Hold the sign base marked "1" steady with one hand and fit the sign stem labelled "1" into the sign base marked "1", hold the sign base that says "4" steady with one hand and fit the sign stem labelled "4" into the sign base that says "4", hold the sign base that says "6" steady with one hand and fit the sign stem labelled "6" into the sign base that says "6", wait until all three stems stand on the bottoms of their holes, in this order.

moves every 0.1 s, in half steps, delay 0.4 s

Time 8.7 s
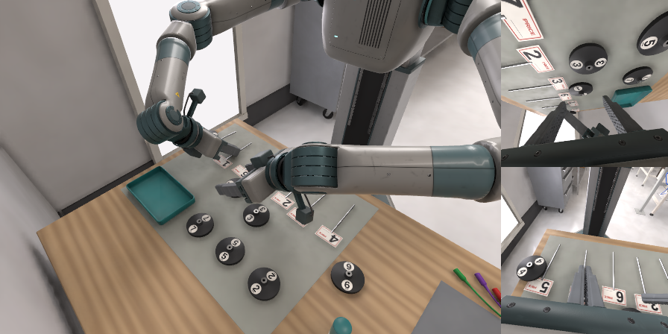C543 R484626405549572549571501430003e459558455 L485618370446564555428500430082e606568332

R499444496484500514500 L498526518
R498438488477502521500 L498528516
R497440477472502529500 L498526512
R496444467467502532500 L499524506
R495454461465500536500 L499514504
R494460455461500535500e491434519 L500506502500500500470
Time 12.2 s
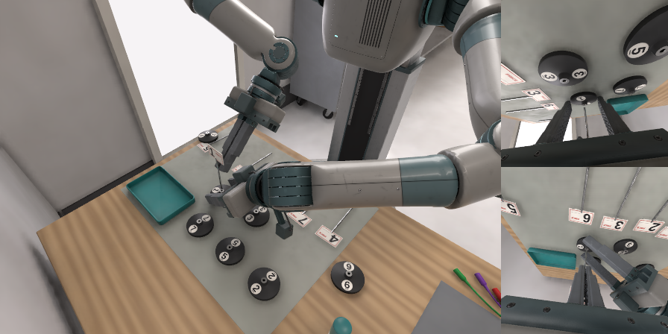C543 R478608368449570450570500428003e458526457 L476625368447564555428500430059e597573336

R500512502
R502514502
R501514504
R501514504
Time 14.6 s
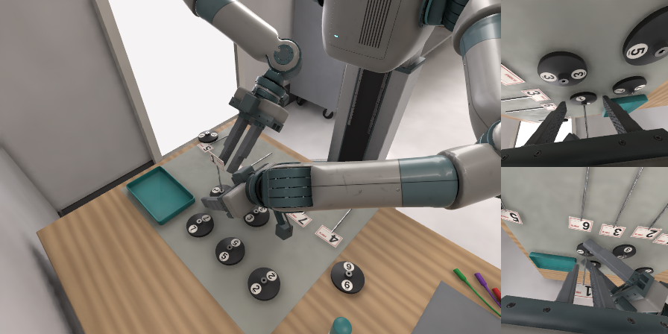C543 R481608371449571452568499427026e458527457 L476625367447564555428500430082e597573336

R477492564519548460540 L579458470498538498500
R475496563517548460540 L582468475498544498500
R473498563514548457539 L582480479498548498460
R474498561512548457500 L581486481498548498460
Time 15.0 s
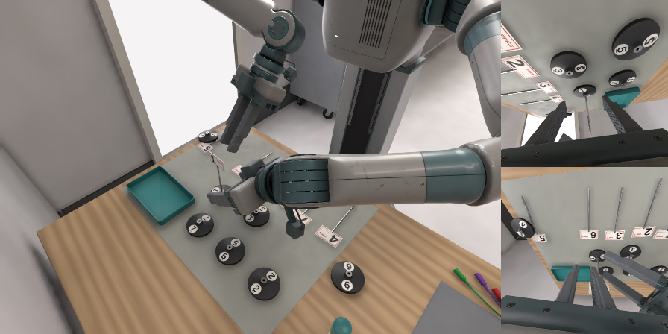C543 R481603383453584473549499413026e457522460 L482617363449565557425499434082e601569334

R472498559508548457500 L579490482498548498460
R472500559506548456500 L579492484496548497482
R472502559502548456500 L579492486496548497500
R472502557498548457500 L577494486496550497500
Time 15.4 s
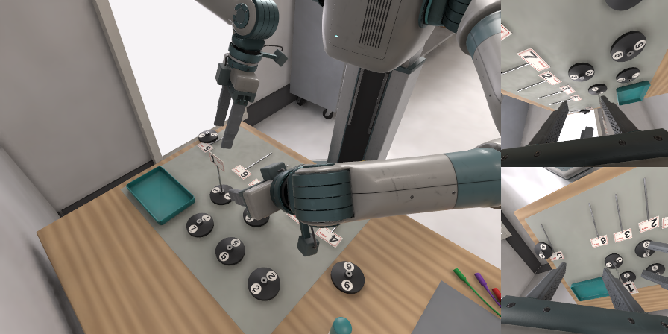C543 R477603393470595493523500403082e452523468 L496612358465566567411499454058e603566333

R472502557494546457500 L577496486496550497500
R472502557492546457500e462536604 L575498486496548497500
R474502555490546456500e465542612 L577498486496548499500
R474504555488548458500e470544617 L575500486496548499500e481482504
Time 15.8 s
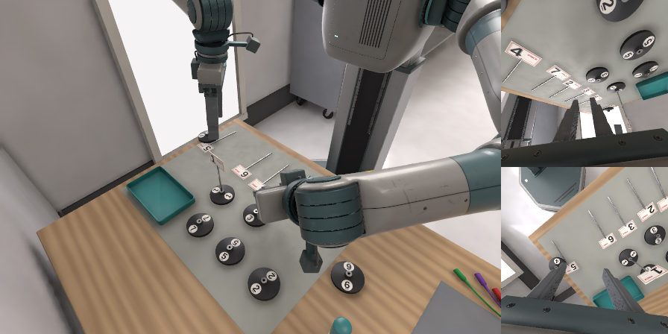C543 R472603403495600500495500400082e445528480 L509611354484567572402499479025e601564333

R475506553485548460500 L575500486496548499500e482476502
R475508551481548461500 L573504486496548499500e482466500
R475508549479548463500 L571504485496548499500e484464500
R477510547475548464500 L568508487496548499500e482462500
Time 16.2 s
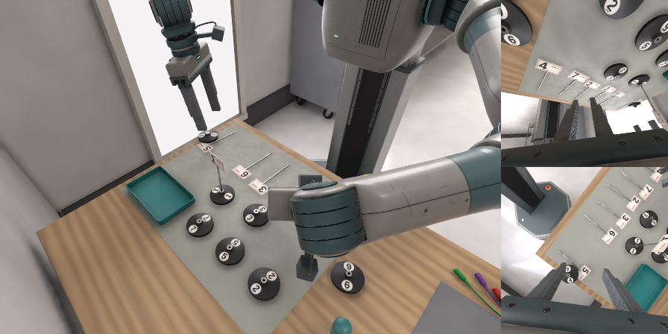C543 R467603412519598493468500405082e438534498 L521610351505569572400500507025e598562333

R480516544472546466500 L564512486496546499500e486472502
R485522536470546468500 L556522489498544500500e481476504
R490530527470544470500 L545530492498540502500e481480504
R496542512471542474500 L531542494498536502500e471484508
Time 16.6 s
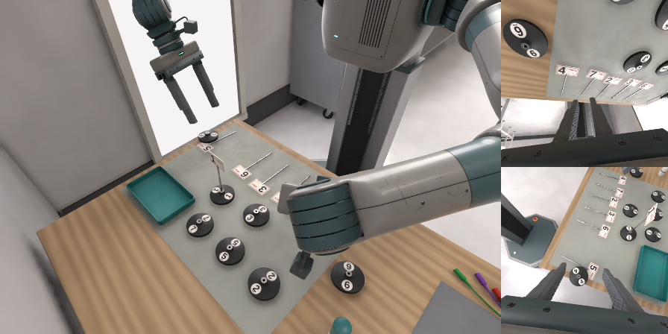C543 R463605420536590475442500418082e435543520 L533611348524570567406500534025e597557333

R502546498472536480500e519546567 L519544494498530502500e466490510
R507544491478528485500 L510546497498524500500e460494513
R510540489483520490500 L506540499498516500500
R507520493491512495500
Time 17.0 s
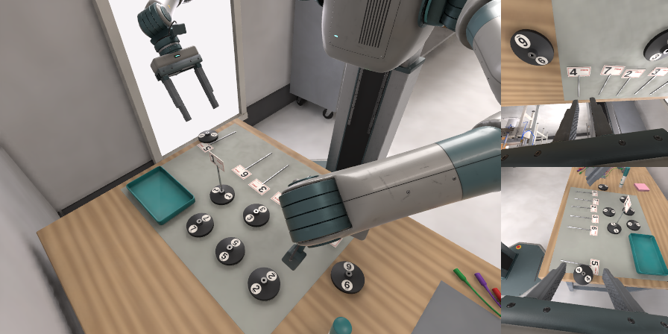C543 R461610426541576450423500437082e437551543 L542615347540571558418500557025e596552333

L504510501
hold
hold
hold
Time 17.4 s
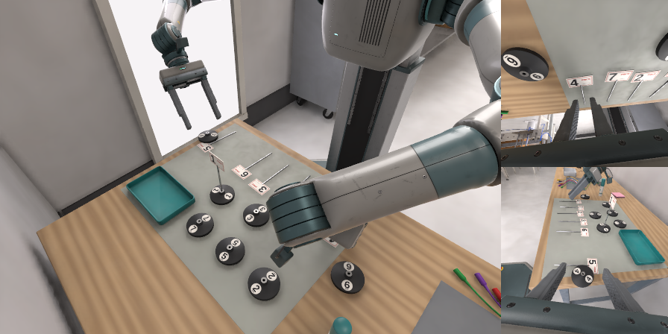C543 R461617425538565435413500450082e440557553 L543623346547572552426500567025e591551334

hold
hold
R504498499
R504498497 L504498499
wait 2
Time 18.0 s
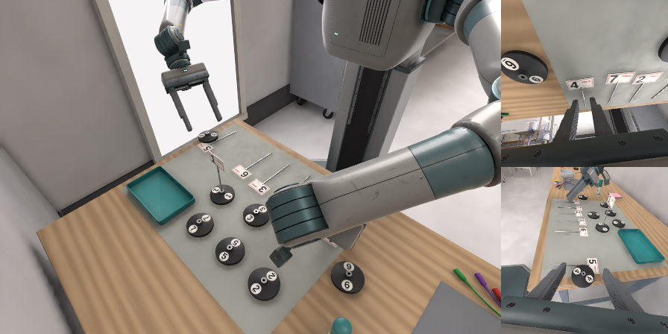C543 R461618425537565433413500451082e440558553 L543624346547572551426500568025e591551334

hold
hold
L504502501
L504506501500502502500
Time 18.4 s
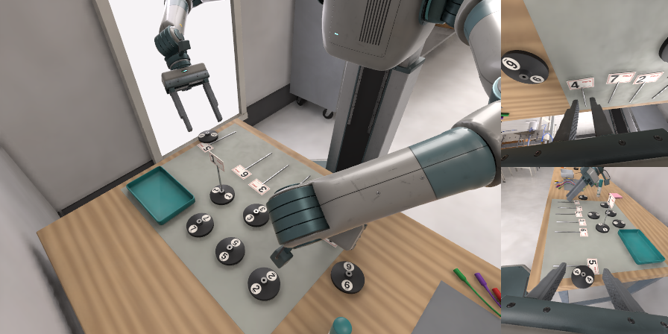C543 R462618424537565433413500451082e440558553 L544623346547572551426500568025e591551334

L504512501
L502514500
L502514500
L502514502
L504512503500500500474
L502498500
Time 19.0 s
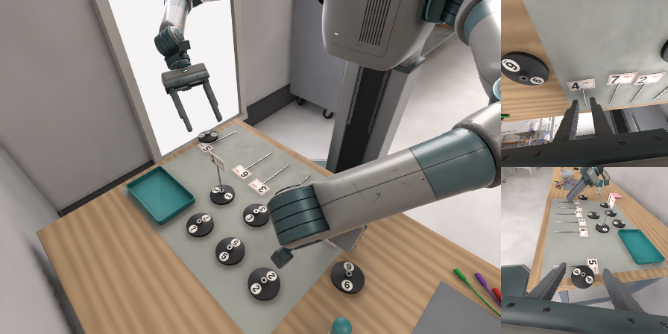C543 R462618424537565433413500451082e440558553 L544624346547572551427500568025e591552334

hold
hold
hold
hold
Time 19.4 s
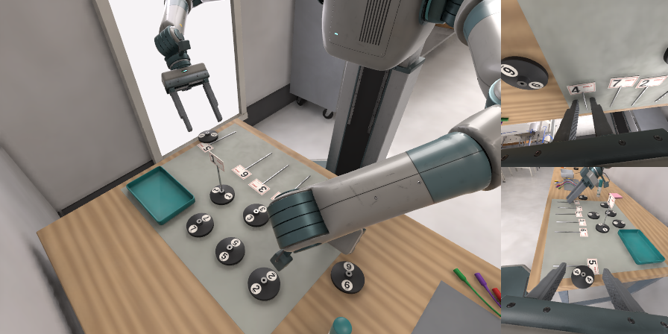C543 R462617424537565433413500451082e440558553 L544626345547572551427500568022e591553334

hold
R506508497 L502478502495502505500
R509520493 L499456508490502511500
R512530489 L478432525479504519500
R509530491 L455426546472506527500
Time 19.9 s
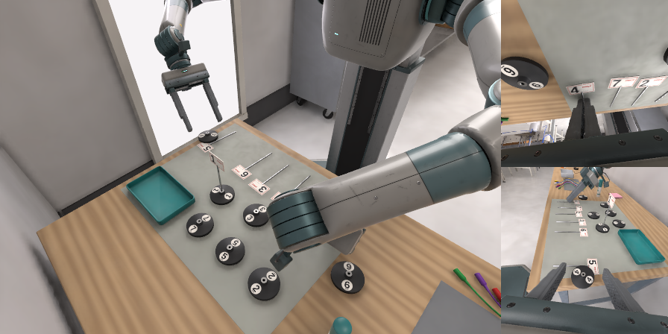C543 R462618424537565433413500451082e440558553 L544626345547572551427500568003e591553334

R507528495 L428434573465510534500e502430500
R502524498 L409446591463510537500e483434508
R502516500 L397458605462512539500e464440515
R502506500498500500470 L393464609464510542500e449448521
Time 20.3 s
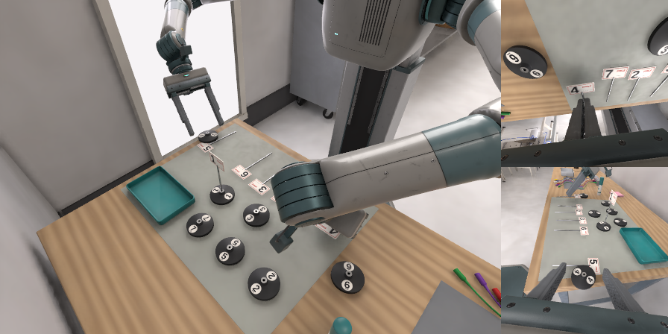C543 R463621423537565434413500451082e440559552 L542619348543579544428500569003e595548333

R502500500 L390470610466510542500e436454528
L388472610466510544500
L386476612466512544500
R502500500 L388478612466512544500
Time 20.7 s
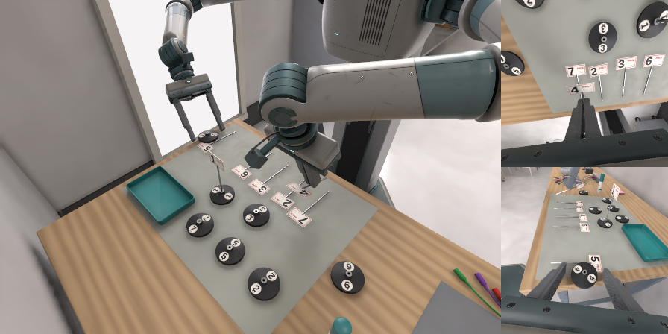C543 R463625422537565433413500451082e440561550 L527611363526594522433501574003e593536334

L386478614468512546500
L386478614468512546500e398466567
L386478614467512548500e390468582
L386480614467512548500e389474590
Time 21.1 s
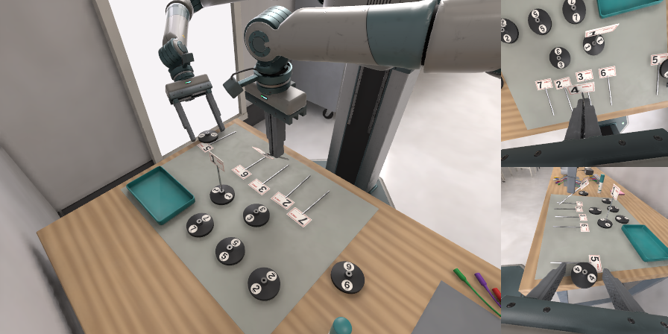C543 R463625422538564433413500451082e440562550 L508606381503600501437501578003e582528339

L388484614469512548500e388486600
R504498499500500500490 L388486610469512550500
L400494602471510549500
L414506585474510545500
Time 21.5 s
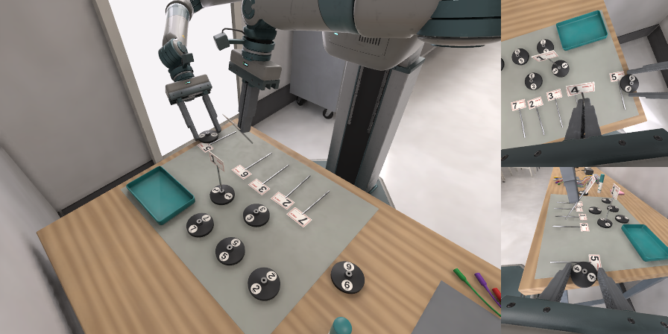C543 R463626422538564433413500451059e440562550 L488603400477596483443501582003e564522351

L442520559479508536500
L467532532484506528500
L488528511490504517500
hold
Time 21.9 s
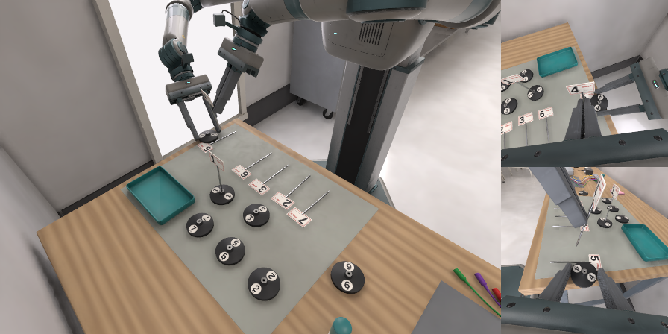C543 R463626422538564433413500451059e440562550 L470602419450581469448500585003e546520368

hold
hold
hold
L502498500
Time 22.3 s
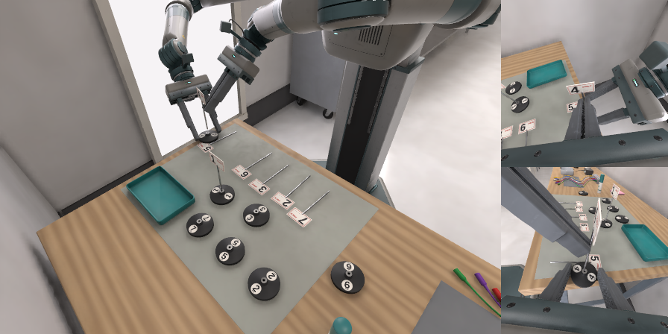C543 R463626422538564433413500451059e440562550 L463606425438570465451500587003e537525377

hold
L502502502496500499500
L502504502490500499500
L502508502488500498500
L502510500
L504512501
L504514501
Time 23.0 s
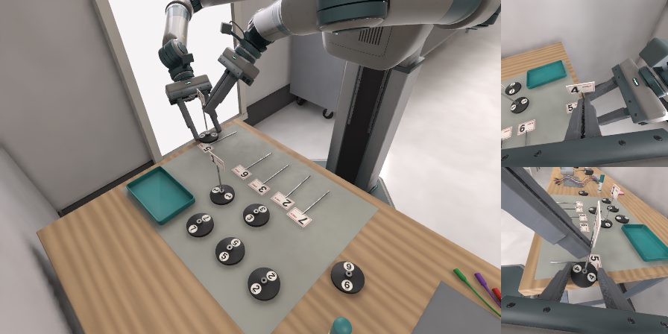C543 R463626422538564433413500451059e440562550 L463607425437569464451501587003e537526378

L504514501
L504516499
L502498500500500500500
L504498499
